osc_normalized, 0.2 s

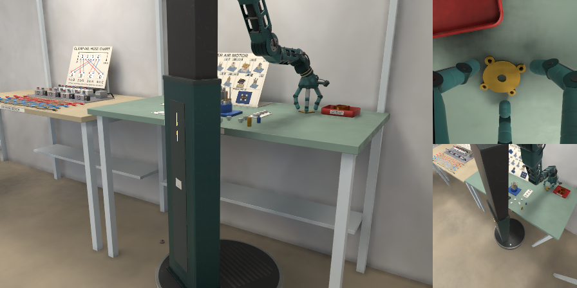R 554 108 874, 0 0 -100, -96 27 0, 75, tips 0 -46 152, 40 23 153, -40 23 153. Base. Camera -715 -1142 1166, 50 82 -26, 85 -52 0

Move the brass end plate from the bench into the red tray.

[0.001, 0.002, -0.041, 0.000, 0.000, 0.000, -0.02, 0.000, 0.000, 0.000, 0.000, 0.000, 0.000, 0.000, 0.000, 0.000, 0.000, 0.000, 0.000]
